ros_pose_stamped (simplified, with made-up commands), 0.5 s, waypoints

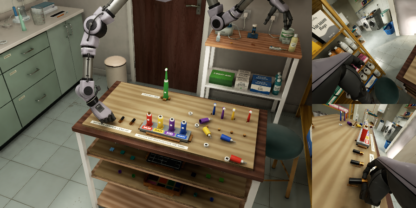R 17 -524 20, -10 24 -97, 99 8 -9, 1, tips 14 35 107, 22 57 108, 5 45 63, -12 43 56, -28 40 51. L 520 279 461, 0 0 -100, -100 0 0, 96, tips 15 12 123, 26 -105 124, 5 -106 125, -16 -106 122, -40 -102 103. Base. Camera 975 -1224 953, -54 61 -58, 75 66 0
right_pose: {position: {x: 0.0166, y: -0.5245, z: 0.0202}, orientation: {x: -0.676, y: -0.725, z: -0.052, w: 0.120}}
right_gripper: {position: 0.0007}
right_thumb: {thumb_x: 0.0142, thumb_y: 0.0351, thumb_z: 0.1070}
right_index: {index_x: 0.0218, index_y: 0.0566, index_z: 0.1083}
right_middle: {middle_x: 0.0050, middle_y: 0.0450, middle_z: 0.0634}
right_ring: {ring_x: -0.0117, ring_y: 0.0426, ring_z: 0.0558}
right_little: {little_x: -0.0277, little_y: 0.0398, little_z: 0.0507}
left_pose: {position: {x: 0.5204, y: 0.2790, z: 0.4612}, orientation: {x: -0.707, y: 0.707, z: 0.000, w: 0.000}}
left_gripper: {position: 0.0960}
left_thumb: {thumb_x: 0.0150, thumb_y: 0.0120, thumb_z: 0.1231}
left_index: {index_x: 0.0259, index_y: -0.1054, index_z: 0.1244}
left_middle: {middle_x: 0.0050, middle_y: -0.1062, middle_z: 0.1253}
left_ring: {ring_x: -0.0161, ring_y: -0.1063, ring_z: 0.1217}
left_little: {little_x: -0.0397, little_y: -0.1020, little_z: 0.1032}
base: {forward: 0.0000, left: 0.0000, turn_left: 0.000}

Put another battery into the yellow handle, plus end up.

right_pose: {position: {x: 0.0596, y: -0.4960, z: 0.0662}, orientation: {x: -0.657, y: -0.715, z: 0.023, w: 0.236}}
right_gripper: {position: 0.0000}
right_thumb: {thumb_x: 0.0176, thumb_y: 0.0427, thumb_z: 0.1040}
right_index: {index_x: 0.0208, index_y: 0.0481, index_z: 0.1038}
right_middle: {middle_x: 0.0050, middle_y: 0.0453, middle_z: 0.0626}
right_ring: {ring_x: -0.0116, ring_y: 0.0433, ring_z: 0.0555}
right_little: {little_x: -0.0273, little_y: 0.0393, little_z: 0.0510}
left_pose: {position: {x: 0.5201, y: 0.2784, z: 0.4609}, orientation: {x: -0.707, y: 0.707, z: 0.000, w: 0.000}}
base: {forward: -0.0001, left: 0.0000, turn_left: 0.000}
